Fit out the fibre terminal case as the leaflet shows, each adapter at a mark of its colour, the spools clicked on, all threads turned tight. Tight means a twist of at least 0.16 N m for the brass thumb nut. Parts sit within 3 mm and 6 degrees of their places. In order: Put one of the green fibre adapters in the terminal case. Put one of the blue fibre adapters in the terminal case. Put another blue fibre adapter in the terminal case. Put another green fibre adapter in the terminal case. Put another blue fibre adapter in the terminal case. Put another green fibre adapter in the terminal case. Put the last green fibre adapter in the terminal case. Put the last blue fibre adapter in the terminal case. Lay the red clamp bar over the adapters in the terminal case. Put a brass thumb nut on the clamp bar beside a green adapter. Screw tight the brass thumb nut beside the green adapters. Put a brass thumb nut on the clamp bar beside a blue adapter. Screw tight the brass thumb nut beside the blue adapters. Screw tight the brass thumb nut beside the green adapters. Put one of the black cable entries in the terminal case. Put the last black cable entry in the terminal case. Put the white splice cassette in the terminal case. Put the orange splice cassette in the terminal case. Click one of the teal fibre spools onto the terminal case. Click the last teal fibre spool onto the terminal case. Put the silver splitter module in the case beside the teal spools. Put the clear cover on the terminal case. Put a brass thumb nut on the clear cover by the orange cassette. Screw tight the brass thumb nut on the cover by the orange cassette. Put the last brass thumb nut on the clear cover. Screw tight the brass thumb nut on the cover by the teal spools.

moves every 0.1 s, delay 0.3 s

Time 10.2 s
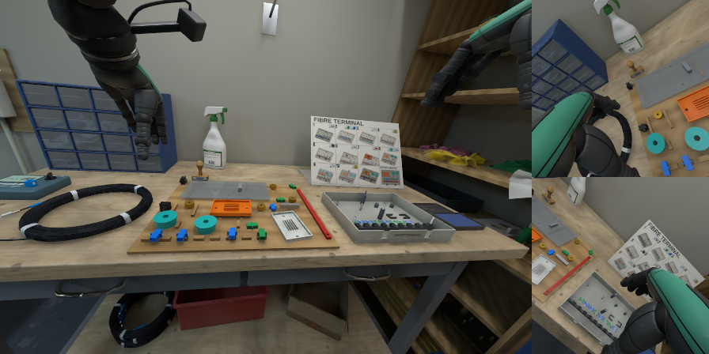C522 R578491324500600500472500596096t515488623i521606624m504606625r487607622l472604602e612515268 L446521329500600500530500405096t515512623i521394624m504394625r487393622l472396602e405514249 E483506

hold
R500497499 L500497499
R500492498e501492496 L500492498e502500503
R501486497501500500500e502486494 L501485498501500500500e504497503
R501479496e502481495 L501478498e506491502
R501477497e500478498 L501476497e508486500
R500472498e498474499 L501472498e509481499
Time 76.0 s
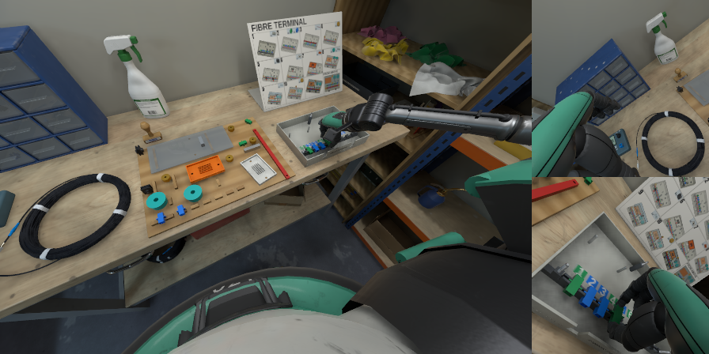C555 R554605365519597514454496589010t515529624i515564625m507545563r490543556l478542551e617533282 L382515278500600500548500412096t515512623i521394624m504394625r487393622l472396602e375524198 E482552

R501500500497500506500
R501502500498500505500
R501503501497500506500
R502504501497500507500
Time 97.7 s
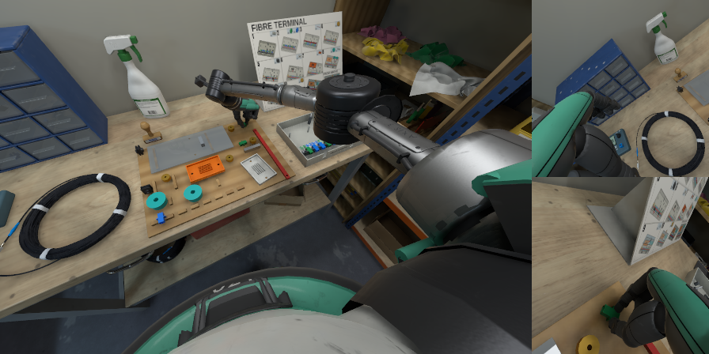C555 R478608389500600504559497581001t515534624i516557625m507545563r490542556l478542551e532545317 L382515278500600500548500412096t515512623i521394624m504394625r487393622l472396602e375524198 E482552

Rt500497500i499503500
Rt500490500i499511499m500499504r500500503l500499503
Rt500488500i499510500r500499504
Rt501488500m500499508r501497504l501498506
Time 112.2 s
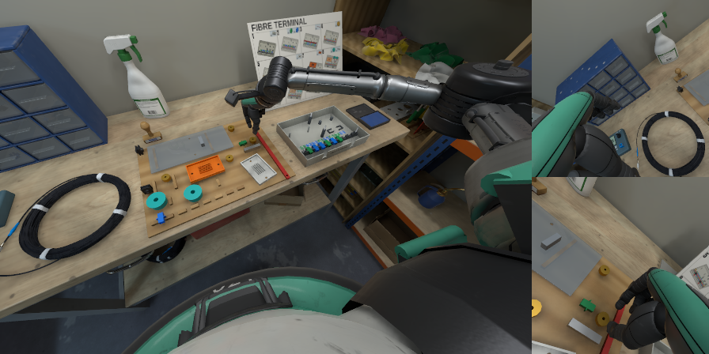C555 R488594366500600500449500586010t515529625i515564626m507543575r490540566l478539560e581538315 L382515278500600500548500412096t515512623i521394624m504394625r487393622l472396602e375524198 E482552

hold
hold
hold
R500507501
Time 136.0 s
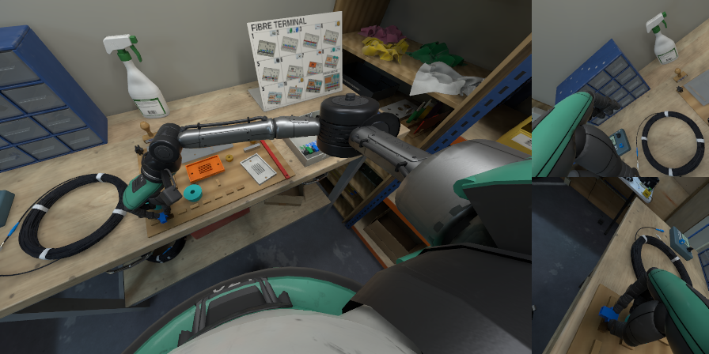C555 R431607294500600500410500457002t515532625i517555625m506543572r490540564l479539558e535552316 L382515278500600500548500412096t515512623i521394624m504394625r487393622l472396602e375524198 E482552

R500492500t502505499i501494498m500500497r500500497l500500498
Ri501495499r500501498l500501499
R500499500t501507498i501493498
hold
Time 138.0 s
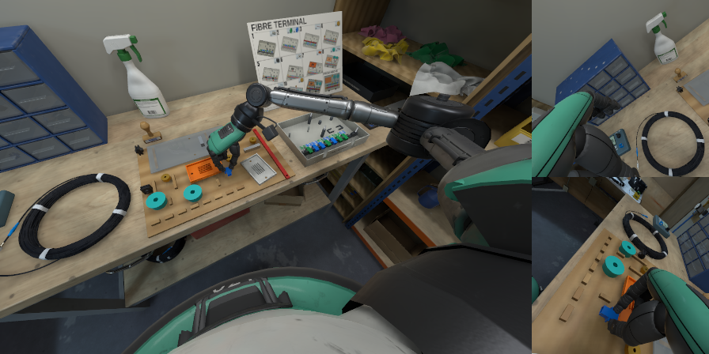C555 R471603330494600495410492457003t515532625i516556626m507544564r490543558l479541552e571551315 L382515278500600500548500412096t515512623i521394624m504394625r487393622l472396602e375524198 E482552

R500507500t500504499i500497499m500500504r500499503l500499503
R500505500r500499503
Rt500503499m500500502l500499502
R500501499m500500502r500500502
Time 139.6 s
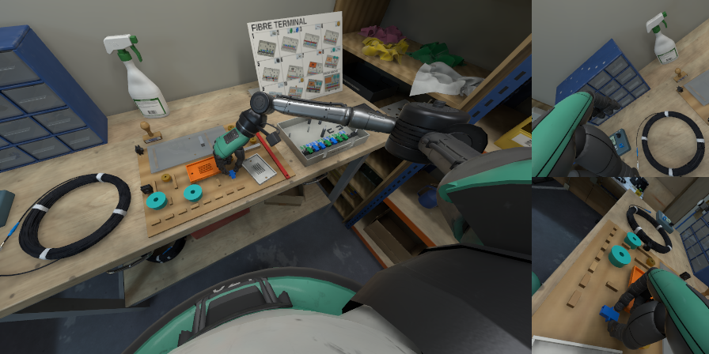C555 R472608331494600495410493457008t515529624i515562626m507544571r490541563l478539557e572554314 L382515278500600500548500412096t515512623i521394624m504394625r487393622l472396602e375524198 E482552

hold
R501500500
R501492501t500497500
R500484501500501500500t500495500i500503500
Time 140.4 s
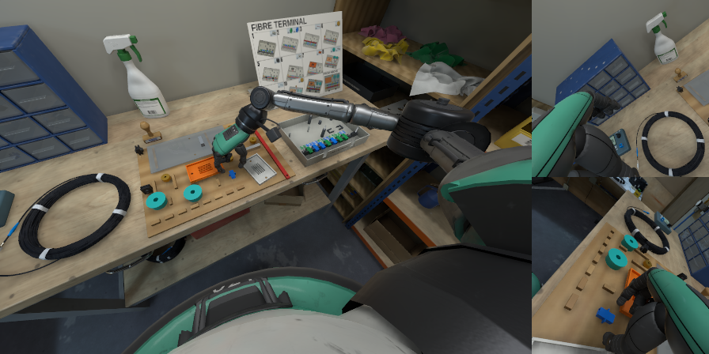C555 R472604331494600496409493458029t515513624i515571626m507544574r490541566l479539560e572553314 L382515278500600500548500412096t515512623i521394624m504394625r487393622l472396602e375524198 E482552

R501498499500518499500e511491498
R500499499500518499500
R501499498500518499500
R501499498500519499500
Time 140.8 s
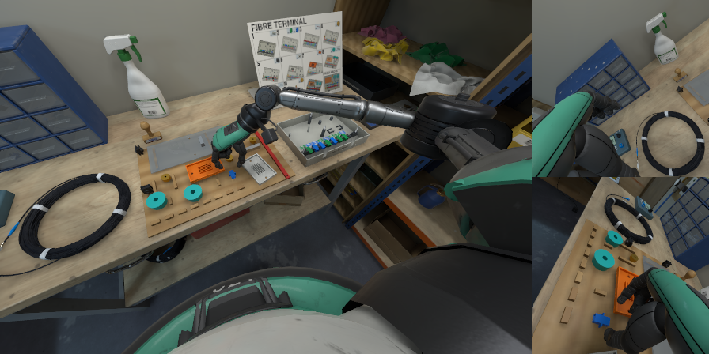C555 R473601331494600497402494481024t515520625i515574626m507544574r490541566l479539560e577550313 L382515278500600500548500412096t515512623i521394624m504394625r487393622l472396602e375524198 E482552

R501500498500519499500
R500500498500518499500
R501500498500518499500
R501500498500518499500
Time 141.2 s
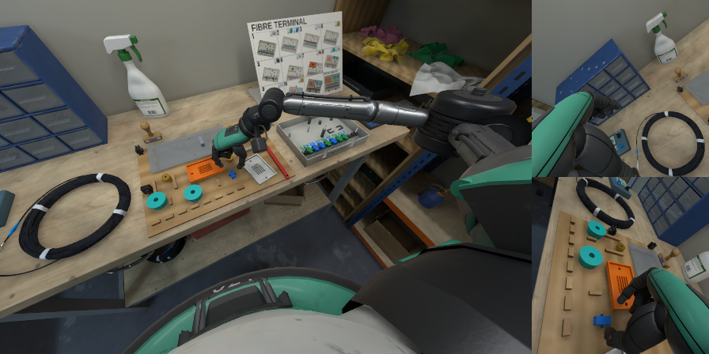C555 R473601331495600499400495507023t515520624i515574626m507544574r490541566l479539560e581547313 L382515278500600500548500412096t515512623i521394624m504394625r487393622l472396602e375524198 E482552

R501500498500518499500
R500500498500519499500
R500500499500519498500
R500500499499518498500e494502503
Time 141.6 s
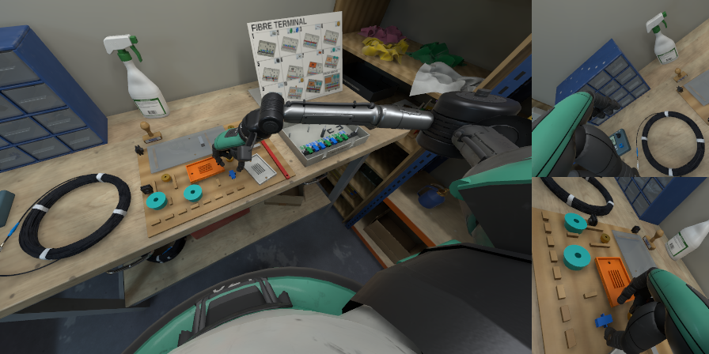C555 R473601330496600500405496530023t515520624i515574626m507544574r490541566l479539560e583547312 L382515278500600500548500412096t515512623i521394624m504394625r487393622l472396602e375524198 E482552

R501500499499518499500
R501500499500519499500
R500500499500519499500
R500500499500518499500
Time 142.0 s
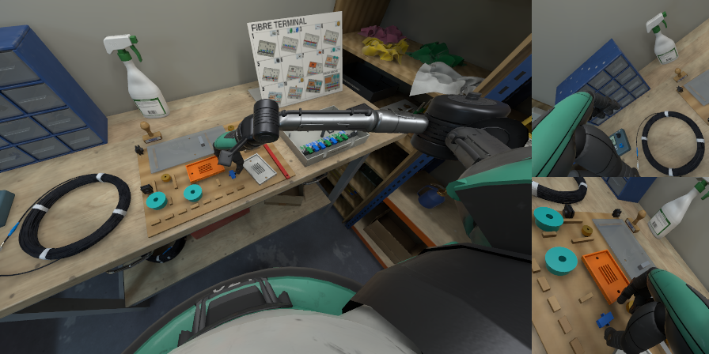C555 R474601330498600501416497554023t515520624i515574626m507544574r490541566l479539560e581549312 L382515278500600500548500412096t515512623i521394624m504394625r487393622l472396602e375524198 E482552

R500500499500518499500
R501501499499518498500
R501504499499518498500
R501506499499516499500e487505502
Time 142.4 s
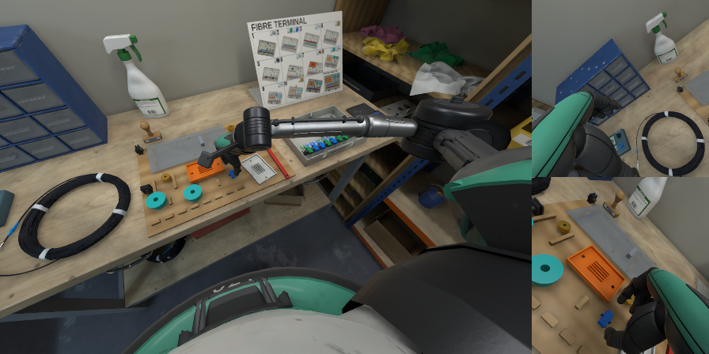C555 R474600330498600501436498577023t515520624i515574626m507544574r490541566l479539560e577551313 L382515278500600500548500412096t515512623i521394624m504394625r487393622l472396602e375524198 E482552

R500504499500510499500e492501502
R500501500
hold
hold
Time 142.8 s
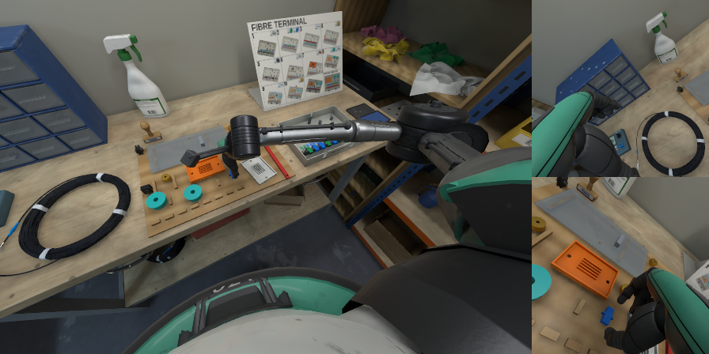C555 R474602329500600500457500590023t515520624i515574626m507544574r490541566l479539560e572554314 L382515278500600500548500412096t515512623i521394624m504394625r487393622l472396602e375524198 E482552

R499507501
R497514501500501500500
R497517500
R499514500
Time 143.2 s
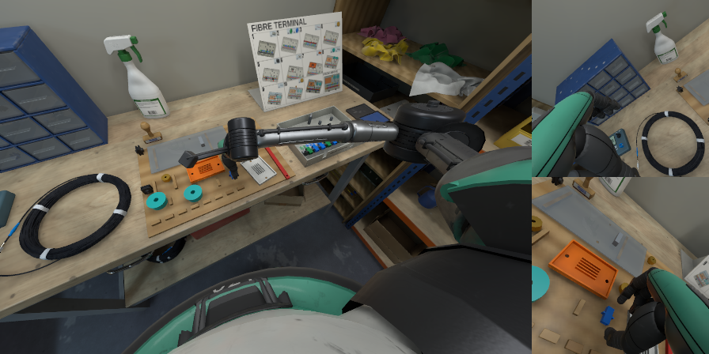C555 R474603330500600500458500591023t515520624i515574626m507544574r490541566l479539560e571554314 L382515278500600500548500412096t515512623i521394624m504394625r487393622l472396602e375524198 E482552

R501508500
hold
hold
Rt500502500i500498500
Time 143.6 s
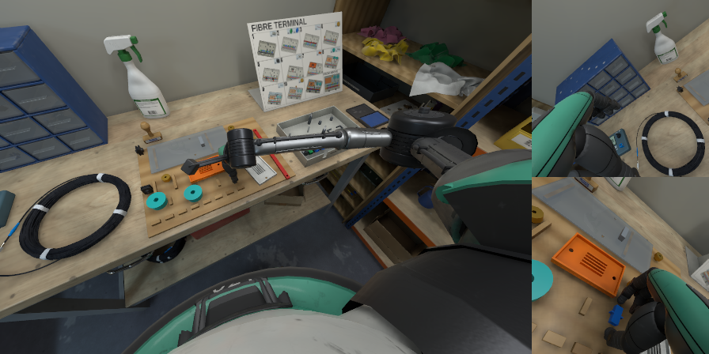C555 R473609330500600500459500591023t515520624i515573625m507544574r490541566l479539560e570557314 L382515278500600500548500412096t515512623i521394624m504394625r487393622l472396602e375524198 E482552

Rt500507500i500492500
Rt500511500i500489500
Rt500502500i500496500
Rt500508498i501490497m500500498r500500498l500500498
Rt501514496i502484495m500500497r500500497l501500497
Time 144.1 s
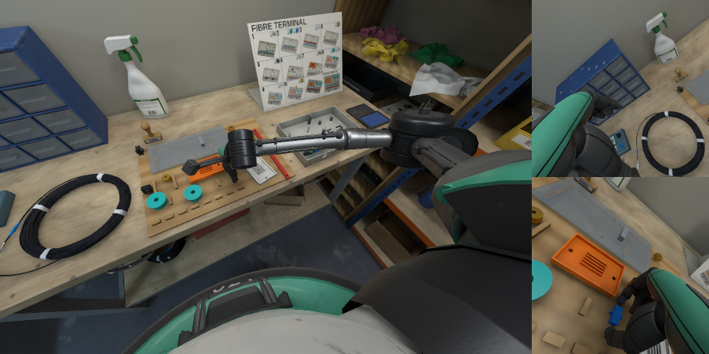C555 R473609330500600501458499591021t515522624i515572626m507544574r490541566l479539560e570557314 L382515278500600500548500412096t515512623i521394624m504394625r487393622l472396602e375524198 E482552

R501501499t501517495i502481494
R500496499i502484496m500500497r500500497l501501497
R500491500t501516496m500500497r500500497
R500487500m500500497l500500498
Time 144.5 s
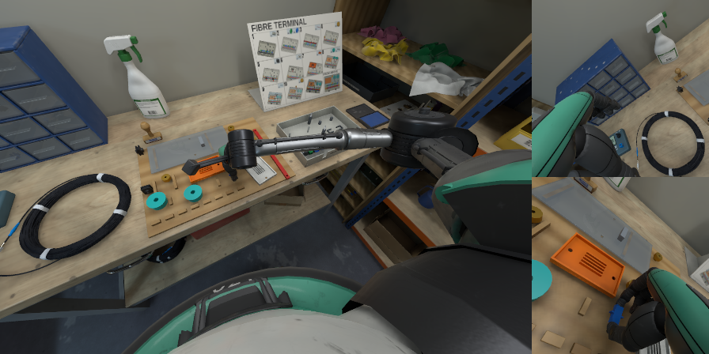C555 R473609330500600501459499591011t515528624i515566625m507544572r490541564l479539558e570557313 L382515278500600500548500412096t515512623i521394624m504394625r487393622l472396602e375524198 E482552

R500487500m500500497r499500497l500500498
R500491500
Rm500500497r500501497l500501498
hold
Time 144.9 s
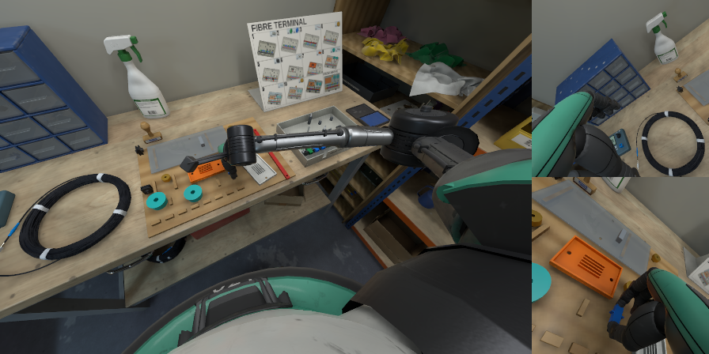C555 R473606330500600501459500591009t515529624i515564625m507544568r491541561l479540555e570556314 L382515278500600500548500412096t515512623i521394624m504394625r487393622l472396602e375524198 E482552

Rm500500497r500501498l500501498
R501498500
R506488503
R515478506m500501499r500501499l500501499
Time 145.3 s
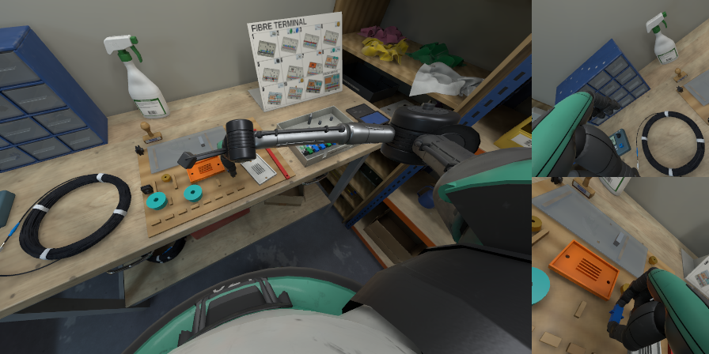C555 R473604330500600500458500591009t515529624i515564625m507544565r490541558l479541553e570555314 L382515278500600500548500412096t515512623i521394624m504394625r487393622l472396602e375524198 E482552

R530479512501499499500e528482496
R543486518501499497500
R550494522501499497500
R552498523501499498500
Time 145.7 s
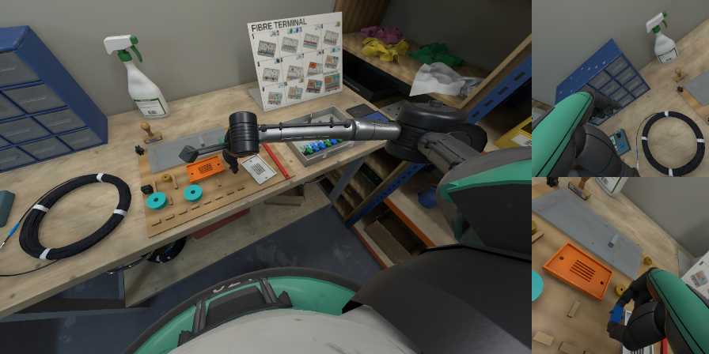C555 R476599331500600500459500591009t515529624i515564625m507544563r490542557l478542551e573553314 L382515278500600500548500412096t515512623i521394624m504394625r487393622l472396602e376524198 E482552

R552500522502499497500
R552499522502499497500
R551500522501499497500
R552500522501499497500
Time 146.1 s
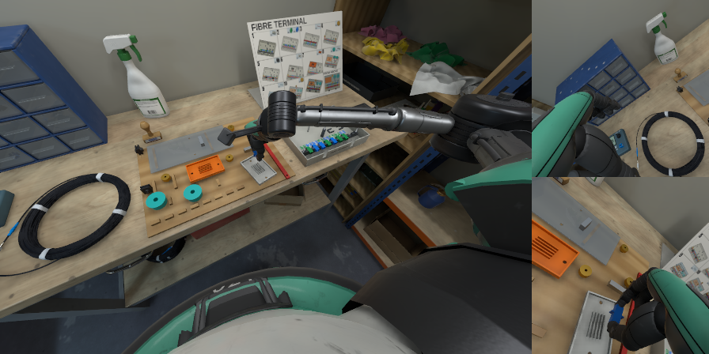C555 R495595340504600502457499590010t515529624i515564625m507545563r490542556l478542551e590546308 L382515278500600500548500412096t515512623i521394624m504394625r487393622l472396602e375524198 E482552

R552500523502500497500
R552500523502500498500
R552500523502499498500
R552499523502499497500
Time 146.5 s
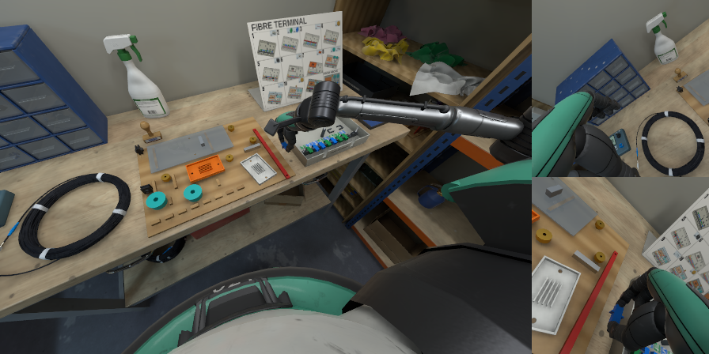C555 R517595349508600505456499590010t515529624i515564625m507545563r490542556l478542551e605541297 L382515278500600500548500412096t515512623i521394624m504394625r487393622l472396602e375524198 E482552

R552500523502500497500
R552500523502500497500
R552500523502499497500
R552500522502499497500
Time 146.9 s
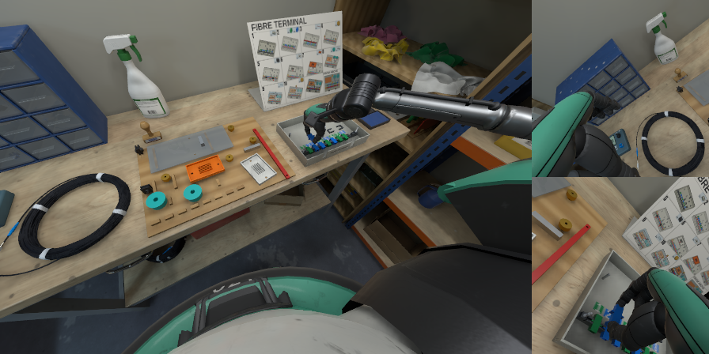C555 R539595359512599507455499589010t515529624i515564625m507545563r490542556l478542551e614535286 L382515278500600500548500412096t515512623i521394624m504394625r487393622l472396602e375524198 E482552

R551503522503500498500
R548507521503500498500
R536514515
R522519509501500498500
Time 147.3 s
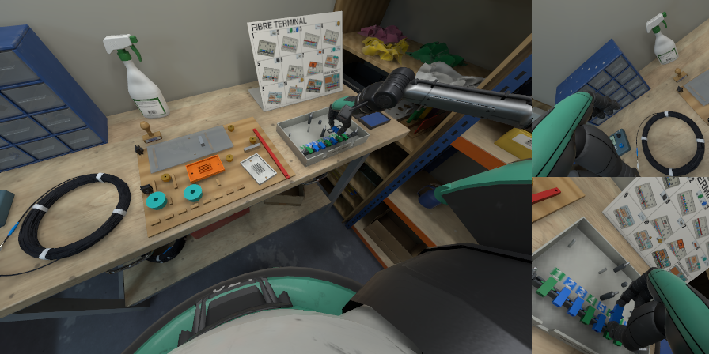C555 R561595369516598510454499589010t515529624i515564625m507545563r490542556l478542551e618532279 L382515278500600500548500412096t515512623i521394624m504394625r487393622l472396602e375524198 E482552

R509515504
hold
R499500500500500500500
hold
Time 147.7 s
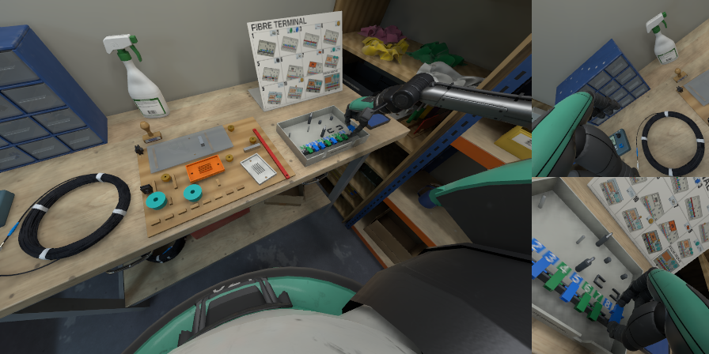C555 R576601376518598512453498588010t515530624i515564625m507545563r490542556l478542551e619532278 L382515278500600500548500412096t515512623i521394624m504394625r487393622l472396602e375524198 E482552

hold
R501504499500499501500
R501507498
R501507498
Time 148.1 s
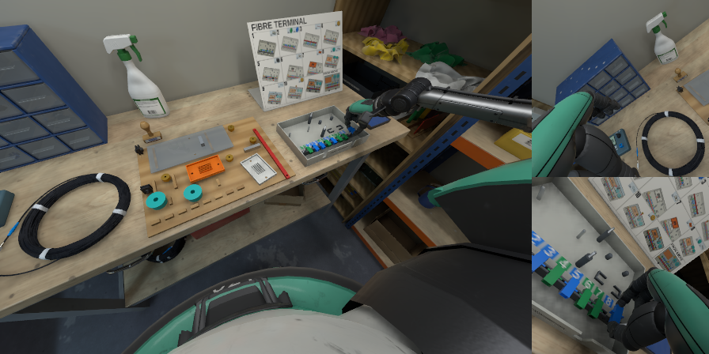C555 R577602377518597512453498588010t515530624i515564625m507545563r490542556l478542551e619532278 L382515278500600500548500412096t515512623i521394624m504394625r487393622l472396602e375524198 E482552

R500503500
R500501501
R500501501
R500501501
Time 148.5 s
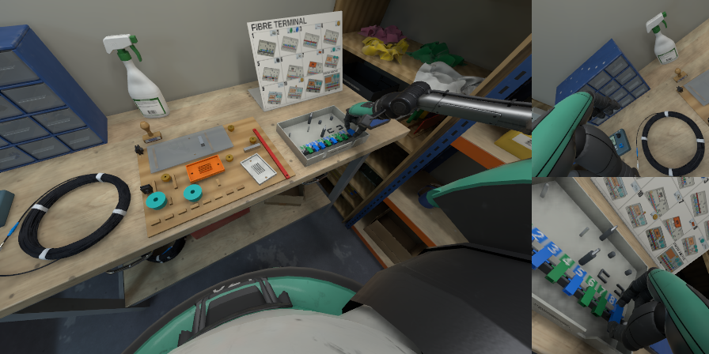C555 R577604376518598512452497588010t515530624i515564625m507545563r490542556l478542551e619532278 L382515278500600500548500412096t515512623i521394624m504394625r487393622l472396602e375524198 E482552

hold
R500501500499500501500
R501500499499500502500
R501500499499500503500
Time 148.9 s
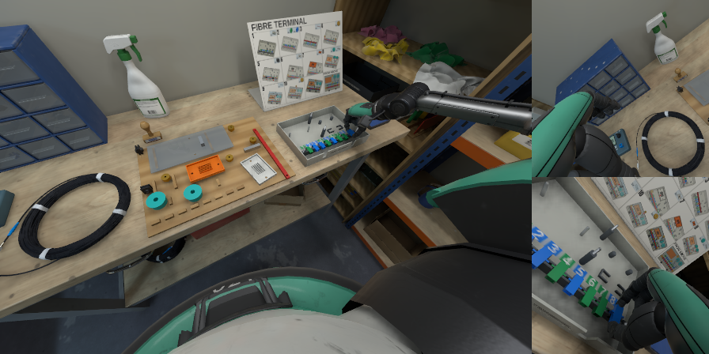C555 R577605376518598512452497588010t515530624i515564625m507545563r490542556l478542551e618533278 L382515278500600500548500412096t515512623i521394624m504394625r487393622l472396602e375524198 E482552

R501500500498500504500
R501501501496500507500
R502501502496500509500
R502501501497500508500
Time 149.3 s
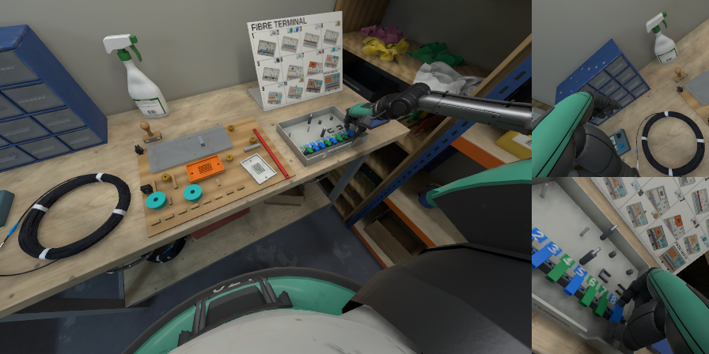C555 R577605376515598511453497588010t515530624i515564625m507545563r490542556l478542551e618533278 L382515278500600500548500412096t515512623i521394624m504394625r487393622l472396602e375524198 E482552

R501500500497500506500
R501501500497500505500
R502503501497500506500
R502504501497501506500
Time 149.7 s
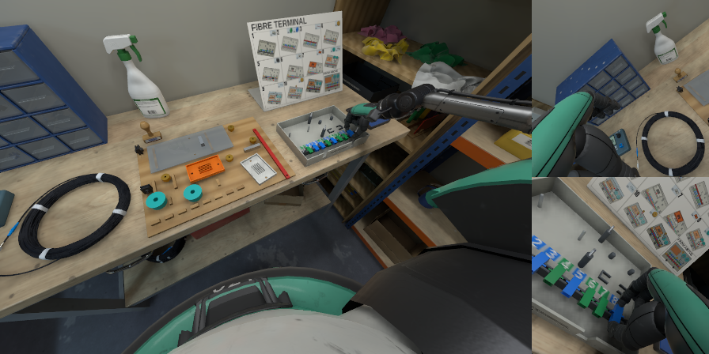C555 R577606377506600506453497588010t515530624i515564625m507545563r490542556l478542551e618533279 L382515278500600500548500412096t515512623i521394624m504394625r487393622l472396602e375524198 E482552

R502504501497501506500
R501503501498500504500
hold
R501499500
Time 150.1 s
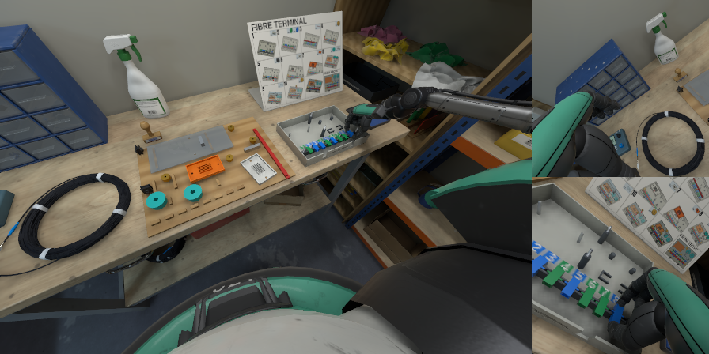C555 R577607377497600502453497588010t515530624i515564625m507545563r490542556l478542551e618534280 L382515278500600500548500412096t515512623i521394624m504394625r487393622l472396602e375524198 E482552

hold
Rt502511497i502489497r500501500
Rt501504499i501496499
Rt500499500i500501500r500499500
R500500500t499499500r500499500
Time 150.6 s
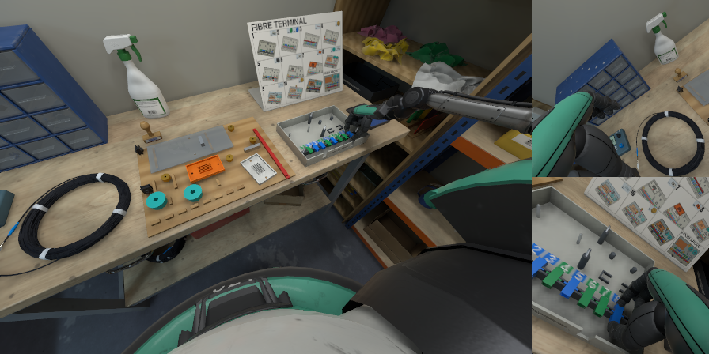C555 R577608377493600499453497588010t515530624i515564625m507545563r490542556l478542551e617534280 L382515278500600500548500412096t515512623i521394624m504394625r487393622l472396602e375524198 E482552

Rt499498500i499502500
Rt500498500i500502500
Rt500497500i500504500
Rt500497500i500502500m500500501r500500501l500500501
Rt500497500i500502500m500499505r500500503l500498504
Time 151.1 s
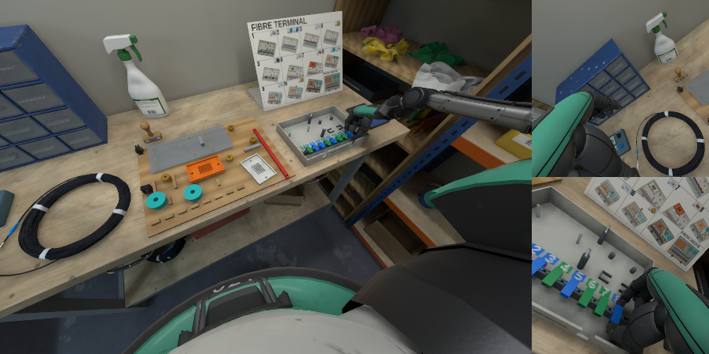C555 R577608377493600499453497588014t515527624i515567625m507545563r490542556l478542551e617534280 L382515278500600500548500412096t515512623i521394624m504394625r487393622l472396602e375524198 E482552

Rm499499506r500499503l500499503
Rm499500506r500499507l501498505
Rm500500505
R500498499t500496500i500502500m500499503
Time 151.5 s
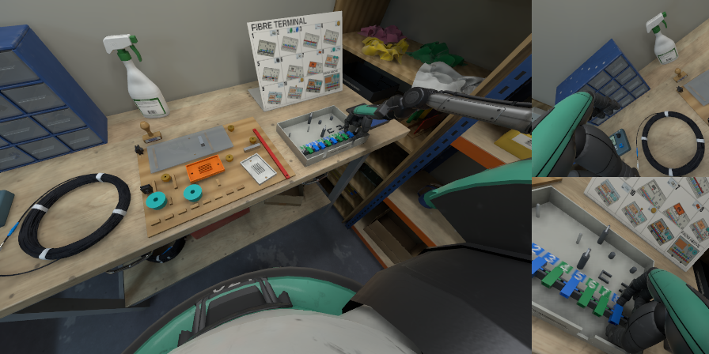C555 R577608377493600499453497588017t515524624i515570625m507544566r490542558l478541553e617534280 L382515278500600500548500412096t515512623i521394624m504394625r487393622l472396602e375524198 E482552

R500496499m500499503r500500502l500499502
R501493500t500494501i500503500m500500502r500500502l500500502
R501491500t500494501m500500502
R500488500l500500502
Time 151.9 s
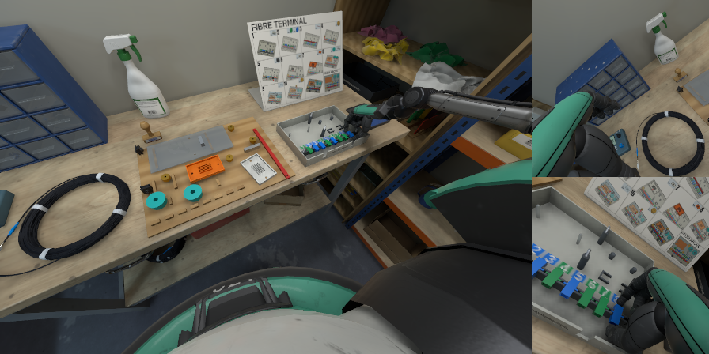C555 R577607377493600499453497588018t515524624i515571625m506543571r491541564l479540557e617534280 L382515278500600500548500412096t515512623i521394624m504394625r487393622l472396602e375524198 E482552

R499484500t500500499m500500501
R499481500t500502500
R500480500
R500482500t500501500
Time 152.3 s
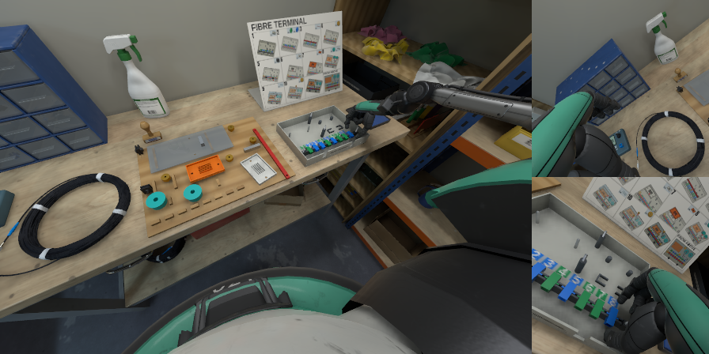C555 R577603377493600499453497588025t515518625i515574625m506543573r491541566l478539559e618533279 L382515278500600500548500412096t515512623i521394624m504394625r487393622l472396602e375524198 E482552

R500488500
hold
hold
hold
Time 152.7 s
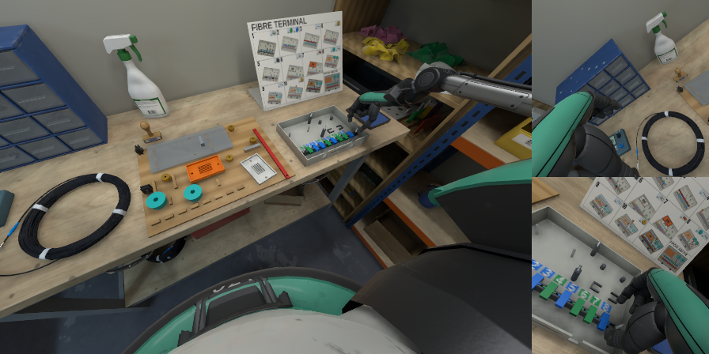C555 R577596377493600500453497588024t515520625i515574625m506543574r491541566l478539560e619532278 L382515278500600500548500412096t515512623i521394624m504394625r487393622l472396602e375524198 E482552

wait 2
Rt500497501i500504501
Rt499487502i499515502
Rt500476501i500525500
Rt500473498i500526497
Rt501480497
hold
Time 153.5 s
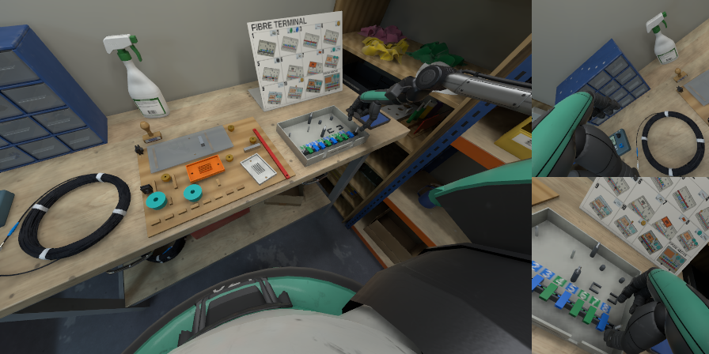C555 R577595377493600499453497588030t515516625i515579627m506543574r491541566l478539560e619531278 L382515278500600500548500412096t515512623i521394624m504394625r487393622l472396602e375524198 E482552

Rt500496499
hold
hold
hold
